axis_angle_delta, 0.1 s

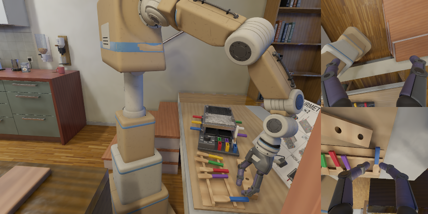R 182 -580 75, -24 12 -96, -45 -89 0, 21, tips 0 -19 146, 0 19 147. L 106 414 179, 1 0 -100, 67 75 1, 126, tips 0 90 136, 0 -90 137. Base. Camera -264 -846 515, 42 84 -35, 90 -44 3

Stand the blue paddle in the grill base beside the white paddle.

right position: -0.4 -0.6 -0.1; rotation: 0.36 0.93 0.10 2.3; gripper: 2.1; thumb: 0.0 0.0 0.0; index: 0.0 -0.1 0.0
left position: 0.0 0.0 0.0; rotation: -0.99 0.14 0.07 0.1; thumb: 0.0 0.0 0.0; index: 0.0 0.0 0.0
base: 0.0 0.0 0.0
